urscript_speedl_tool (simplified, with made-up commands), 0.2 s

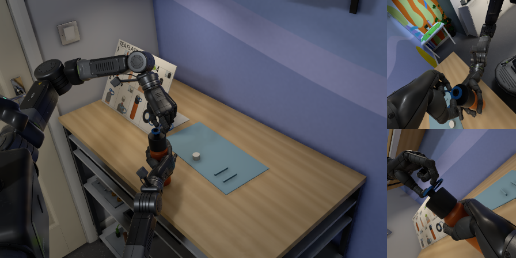R -185 785 1025, -46 -2 89, 88 -12 46, 25, tips 25 39 122, 20 100 125, 3 59 122, -15 65 123, -31 111 98. L -148 692 1002, -1 100 0, -57 -1 82, 11, tips 17 -27 107, 18 -63 108, 6 -44 66, -10 -42 58, -21 -41 53. Base. Camera 900, -4 57 82, 100 6 0

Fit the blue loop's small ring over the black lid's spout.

right: speedl(in_tool([0.000, 0.000, 0.000, 0.00, 0.00, 0.00]), a=5)
right: rq_move(228)
right: set_thumb([0.000, 0.000, 0.000])
right: set_index([0.000, 0.000, 0.000])
right: set_middle([0.000, 0.000, 0.000])
right: set_ring([0.000, 0.000, 0.000])
right: set_little([0.000, 0.000, 0.000])
left: speedl(in_tool([-0.002, -0.001, 0.022, 0.00, 0.00, 0.00]), a=5)
left: rq_move(232)
left: set_thumb([0.000, 0.000, 0.000])
left: set_index([0.000, 0.000, 0.000])
left: set_middle([0.000, 0.000, 0.000])
left: set_ring([0.000, 0.000, 0.000])
left: set_little([0.000, 0.000, 0.000])
set_base([0.000, 0.000, 0.00])
